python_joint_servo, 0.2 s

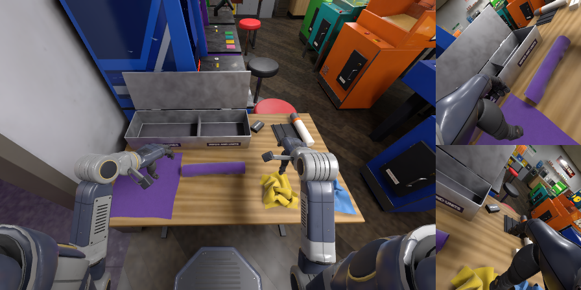R joints 51 6 -49 125 -3 -82 9, 452 -234 143, 17 -3 -98, 97 -16 18, 96, tips 16 -12 123, 21 101 126, 4 107 125, -13 107 121, -28 104 102. L joints 89 19 -82 123 39 -81 -19, 419 198 133, 13 -7 -99, -87 47 -14, 72, tips 15 -4 125, 21 -90 125, 4 -90 125, -12 -91 122, -28 -92 108. Torso joints 605. Base. Head 0 52. Camera 107 1 659, 61 0 -79, 0 -100 0
right.servo_j([0.891, 0.100, -0.861, 2.177, -0.045, -1.425, 0.150])
right.gripper.move(0.096)
right.move_thumb(0.016, -0.012, 0.123)
right.move_index(0.021, 0.101, 0.126)
right.move_middle(0.004, 0.107, 0.125)
right.move_ring(-0.013, 0.107, 0.121)
right.move_little(-0.028, 0.104, 0.102)
left.servo_j([1.557, 0.333, -1.423, 2.145, 0.685, -1.415, -0.340])
left.gripper.move(0.072)
left.move_thumb(0.015, -0.004, 0.125)
left.move_index(0.021, -0.090, 0.125)
left.move_middle(0.004, -0.090, 0.125)
left.move_ring(-0.012, -0.091, 0.122)
left.move_little(-0.028, -0.092, 0.108)
torso.move(0.605)
base.move(0.000, 0.000, 0.000)
head.move(0.001, 0.908)

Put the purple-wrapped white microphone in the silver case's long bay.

right.servo_j([0.892, 0.099, -0.860, 2.177, -0.045, -1.424, 0.149])
right.move_thumb(0.015, -0.012, 0.123)
right.move_index(0.021, 0.106, 0.124)
right.move_little(-0.028, 0.102, 0.103)
left.servo_j([1.612, 0.220, -1.569, 2.179, 0.488, -1.373, -0.260])
left.gripper.move(0.074)
left.move_thumb(0.015, -0.002, 0.125)
left.move_index(0.021, -0.091, 0.125)
left.move_middle(0.004, -0.091, 0.125)
left.move_ring(-0.012, -0.092, 0.122)
left.move_little(-0.028, -0.093, 0.108)
